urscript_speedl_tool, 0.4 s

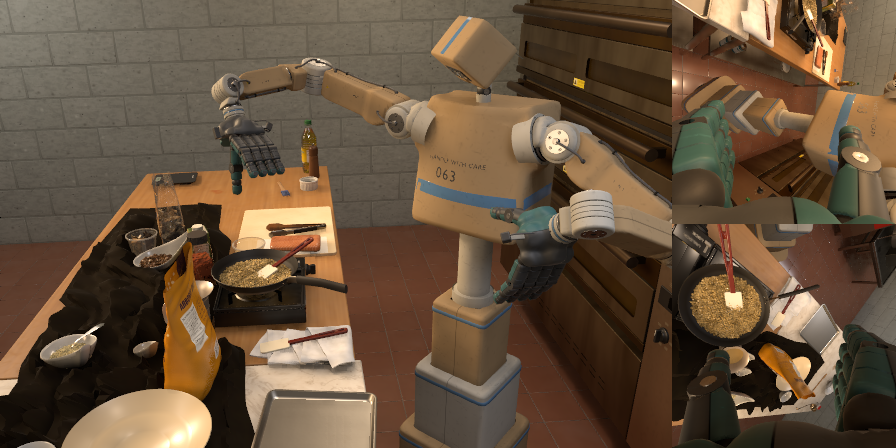R -257 517 1620, 24 86 -45, 57 -50 -65, 156, tips 0 -96 181, 43 93 184, 14 93 184, -14 93 184, -43 93 184. L 364 569 1187, -31 62 72, -14 -78 61, 156, tips 0 97 180, 43 -93 183, 14 -93 183, -14 -93 183, -43 -93 183. Camera 953, -1 38 92, 100 3 0

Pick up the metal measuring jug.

speedl(in_tool([-0.072, 0.053, 0.153, -1.14, -0.37, 0.74]), a=5) # right
rq_move(0) # right
set_thumb([0.000, 0.000, 0.000]) # right
set_index([0.000, 0.000, 0.000]) # right
set_middle([0.000, 0.000, 0.000]) # right
set_ring([0.000, 0.000, 0.000]) # right
set_little([0.000, 0.000, 0.000]) # right
speedl(in_tool([-0.002, -0.001, -0.001, 0.00, 0.00, 0.00]), a=5) # left
rq_move(0) # left
set_thumb([0.000, 0.000, 0.000]) # left
set_index([0.000, 0.000, 0.000]) # left
set_middle([0.000, 0.000, 0.000]) # left
set_ring([0.000, 0.000, 0.000]) # left
set_little([0.000, 0.000, 0.000]) # left
